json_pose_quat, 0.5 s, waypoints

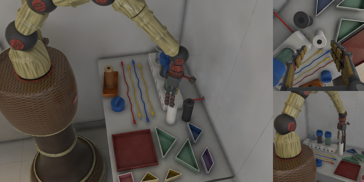R 688 91 195, -1 0 -100, -25 -97 0, 72. Camera 693 -829 1273, -13 65 -75, 98 20 0
{"arm": {"position": [0.688, 0.091, 0.195], "rotation": [0.001, -0.992, 0.128, 0.003], "gripper": 0.072}}

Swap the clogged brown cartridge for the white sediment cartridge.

{"arm": {"position": [0.696, 0.087, 0.184], "rotation": [0.000, -0.992, 0.128, -0.002]}}
